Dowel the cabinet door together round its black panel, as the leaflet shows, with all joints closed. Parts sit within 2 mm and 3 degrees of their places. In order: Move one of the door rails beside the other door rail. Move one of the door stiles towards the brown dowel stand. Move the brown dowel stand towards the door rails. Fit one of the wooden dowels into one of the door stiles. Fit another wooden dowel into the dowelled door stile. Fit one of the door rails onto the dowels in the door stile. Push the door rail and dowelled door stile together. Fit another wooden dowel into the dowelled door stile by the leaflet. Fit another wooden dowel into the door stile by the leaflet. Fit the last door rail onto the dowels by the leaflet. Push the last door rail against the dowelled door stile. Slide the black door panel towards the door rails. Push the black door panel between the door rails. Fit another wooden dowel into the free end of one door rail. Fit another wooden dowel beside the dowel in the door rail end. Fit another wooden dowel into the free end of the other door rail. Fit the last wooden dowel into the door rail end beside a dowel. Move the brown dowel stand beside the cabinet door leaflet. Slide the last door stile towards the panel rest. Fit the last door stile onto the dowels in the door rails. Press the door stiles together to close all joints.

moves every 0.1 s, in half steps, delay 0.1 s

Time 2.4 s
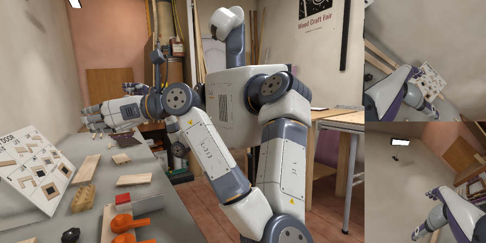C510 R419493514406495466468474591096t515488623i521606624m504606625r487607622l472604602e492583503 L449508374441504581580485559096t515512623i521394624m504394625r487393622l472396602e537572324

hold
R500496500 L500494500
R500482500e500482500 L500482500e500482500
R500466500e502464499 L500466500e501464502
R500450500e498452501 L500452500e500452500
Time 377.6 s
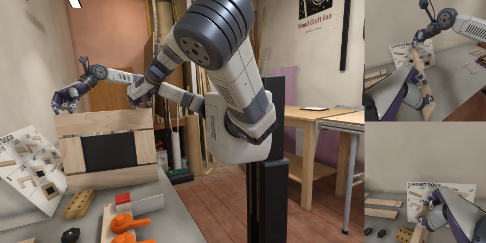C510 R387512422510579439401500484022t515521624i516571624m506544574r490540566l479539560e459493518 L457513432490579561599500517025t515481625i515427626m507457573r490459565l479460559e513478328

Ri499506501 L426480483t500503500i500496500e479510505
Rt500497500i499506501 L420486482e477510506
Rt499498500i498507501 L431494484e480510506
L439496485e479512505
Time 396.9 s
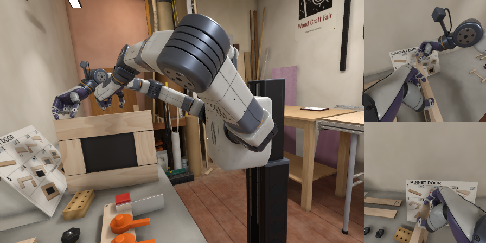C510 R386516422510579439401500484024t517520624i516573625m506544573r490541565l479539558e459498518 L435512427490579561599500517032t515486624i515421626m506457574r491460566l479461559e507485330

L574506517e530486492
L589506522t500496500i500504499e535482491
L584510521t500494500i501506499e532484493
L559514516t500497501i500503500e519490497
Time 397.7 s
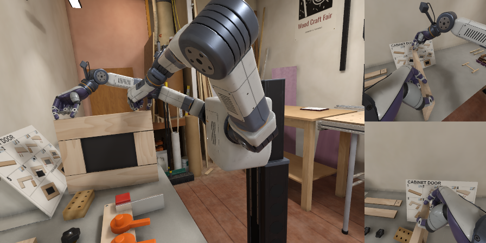C510 R386516423510579439401500484024t517520624i515573625m506544573r490541565l479539558e459498518 L457516432490579561599500517023t516480624i515427625m506457574r491460566l479461559e515482328

R529486504t499495500i500505500m500500501r500500501e515482519 Lt498502500
R562480514m500500501e531470542 Lt497502500i499497500
R577480518i500502500
R570488518 Lt496501500i499496501
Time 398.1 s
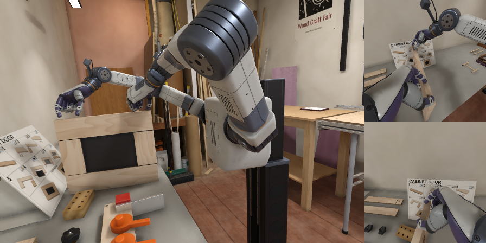C510 R397513424510579439401500484031t515515624i515578625m506544574r490541566l479539559e464494524 L457516432490579561599500517024t517481624i515426625m506457574r491460566l479461559e515482328

R559496516
R556500515 Lt496503500i499497501
R559498516 Lt495503500
R559496516e530486533 Li499495500
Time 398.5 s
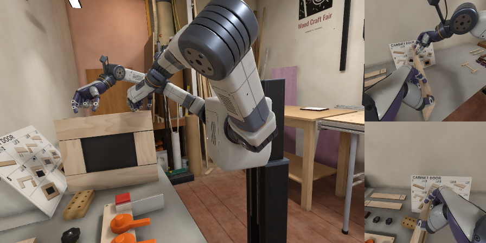C510 R408512427509579439401500484031t515515624i515579625m506544574r490541566l479539559e469492532 L457516432490579561599500517024t517481624i515426625m506457574r491460566l479461559e515482328

R559496516
R559498513 Lt495503500
R561498515
R559496516
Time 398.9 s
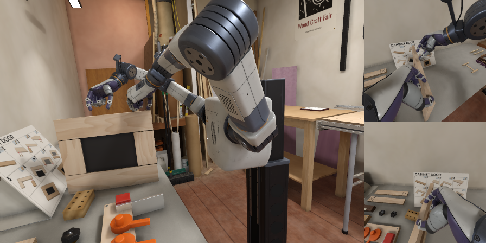C510 R420511430510579439401500484031t515515624i515579625m506544574r490541566l479539559e475490539 L457516432490579561599500517026t516481624i515424625m506457574r491460566l479461559e515482328

R559498516 Li499498501
R559498516e530492526 Lt494503501
R577496518e538490532
R597496519t500503500i500497500e543492536 Lt494503500
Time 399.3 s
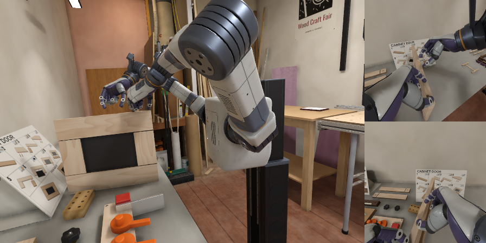C510 R433510433510579439401500484031t515515624i515579625m506544574r490541566l479539559e481489545 L457516432490579561599500517026t516481625i515424626m506457574r491460566l479461559e515482328

R590510509t500506500i501494500m500500499r500500499e532496526
R565526492t500502500i500498500m499500500r500499500e516494509
R533532485t500507500i500493499m500500499r500500499 Li500500499
R513530487t500499500i500501500m500500501r500500501 Lt494504500
